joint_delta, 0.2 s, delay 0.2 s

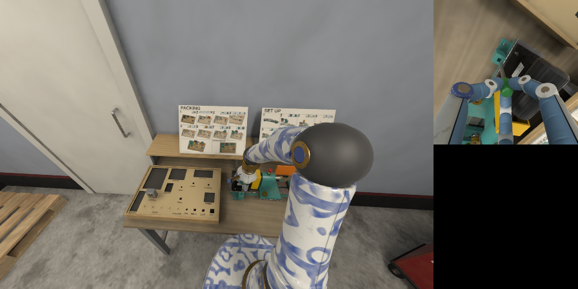R joints 4 16 12 127 -9 28 15, 449 48 169, 17 1 -99, 99 1 17, 11, tips 0 -12 145, 11 7 146, -13 7 146. Torso joints 580. Base. Head 4 42. Camera 23 157 811, 74 5 -67, 7 -100 0

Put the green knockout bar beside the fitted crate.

R487484516480504537491501t500518489i475486481m525485482 B500500500
